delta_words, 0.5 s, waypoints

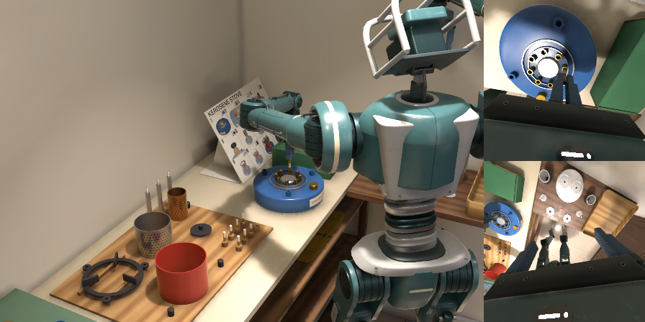R 593 584 1891, 0 100 0, 99 0 12, 110. L 140 962 1886, -1 100 0, 48 1 87, 6. Base. Camera 1101, -1 46 89, 100 3 0

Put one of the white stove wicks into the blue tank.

R right 0 L down 14 cw 1 close 3 B500500500
